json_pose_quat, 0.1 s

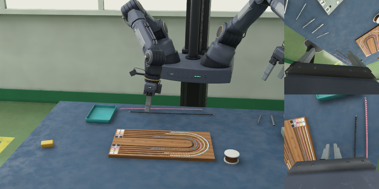R 612 -87 885, 16 -10 -98, -98 -16 -14, 13. L 511 409 1045, -7 -36 -93, 82 -56 16, 110. Camera 1914 296 1494, -89 -28 -37, -30 96 -1
{"right": {"position": [0.612, -0.087, 0.885], "rotation": [0.014, -0.757, 0.646, -0.096], "gripper": 0.013}, "left": {"position": [0.511, 0.409, 1.045], "rotation": [0.149, 0.875, 0.447, -0.115], "gripper": 0.110}}

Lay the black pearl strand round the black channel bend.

{"right": {"position": [0.578, -0.139, 0.882], "rotation": [0.007, -0.760, 0.649, -0.048]}, "left": {"position": [0.511, 0.408, 1.046], "rotation": [0.148, 0.875, 0.447, -0.114]}}
